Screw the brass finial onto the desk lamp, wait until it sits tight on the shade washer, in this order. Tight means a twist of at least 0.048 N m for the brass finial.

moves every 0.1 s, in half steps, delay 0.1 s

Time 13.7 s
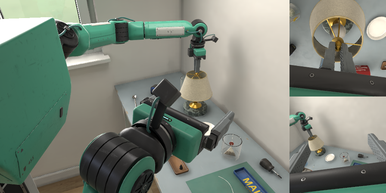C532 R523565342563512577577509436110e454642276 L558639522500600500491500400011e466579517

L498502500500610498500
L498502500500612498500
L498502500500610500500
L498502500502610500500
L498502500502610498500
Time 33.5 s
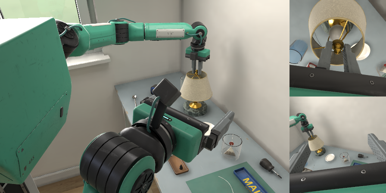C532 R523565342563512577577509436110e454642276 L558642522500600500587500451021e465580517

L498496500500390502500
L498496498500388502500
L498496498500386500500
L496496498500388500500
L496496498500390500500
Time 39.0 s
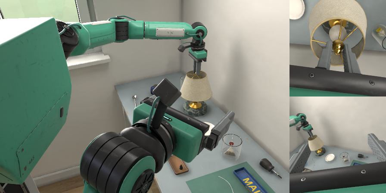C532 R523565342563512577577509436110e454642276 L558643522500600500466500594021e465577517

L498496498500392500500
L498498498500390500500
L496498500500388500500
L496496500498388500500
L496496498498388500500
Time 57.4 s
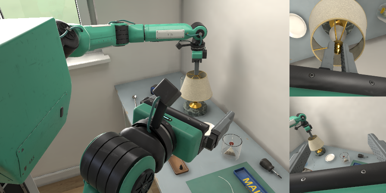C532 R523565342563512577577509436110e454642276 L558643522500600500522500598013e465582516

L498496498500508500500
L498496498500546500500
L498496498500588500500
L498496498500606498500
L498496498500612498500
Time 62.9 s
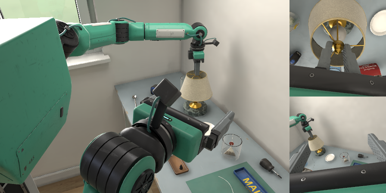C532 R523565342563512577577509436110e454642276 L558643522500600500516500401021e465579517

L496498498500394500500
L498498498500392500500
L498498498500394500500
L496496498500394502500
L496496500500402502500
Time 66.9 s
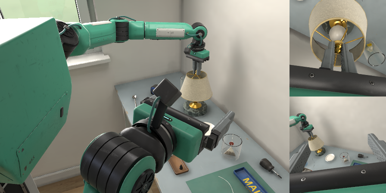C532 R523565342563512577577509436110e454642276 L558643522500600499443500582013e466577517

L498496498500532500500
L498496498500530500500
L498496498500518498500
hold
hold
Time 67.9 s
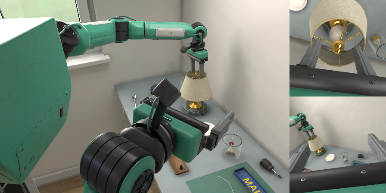C532 R523565342563512577577509436110e454642276 L559643522500600499460501592060e466577517

hold
L496496500
L496488500
L496476498
L494460496502498498500
L490450491504496496500
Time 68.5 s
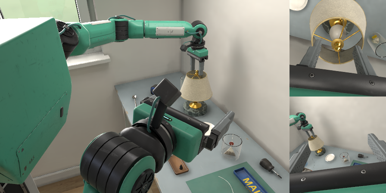C532 R523565342563512577577509437110e454642276 L558639522501600500459500591060e465576518

L481446485505492490500
L469450478507488484500
L456458470511482479500
L448466463513478475500
L446470461511476473500
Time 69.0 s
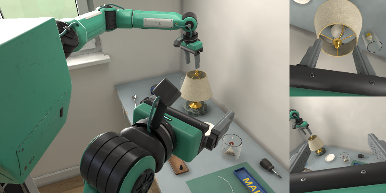C532 R522565342562511577577509437110e454642276 L549627516516598510447500585060e449560524

L446472459511476473500
L450474461511478475500
L458476468509482478500
L469484478505488484500
L479490487503492490500
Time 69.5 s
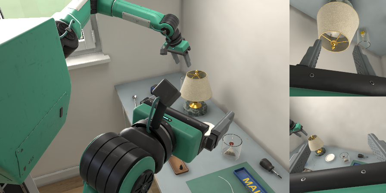C532 R523565342563511577577509436110e454642276 L538621507533591523433506574060e436543525

L488494493
hold
hold
hold
L498496498
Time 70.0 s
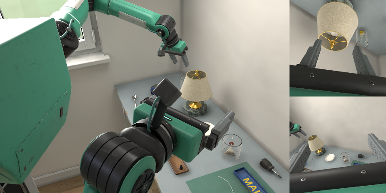C532 R523565342563512577577509437110e454642276 L537621506534591524432506573060e435542525

hold
hold
hold
hold
hold
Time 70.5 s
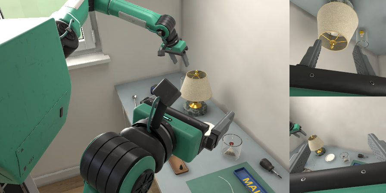C532 R523565342563512577577509436110e454642276 L537621506534591524432506573060e435542525

hold
hold
hold
hold
hold
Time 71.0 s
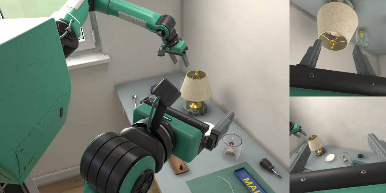C532 R523565342563512577577509436110e454642276 L537621506534591524432506573060e435542525

done
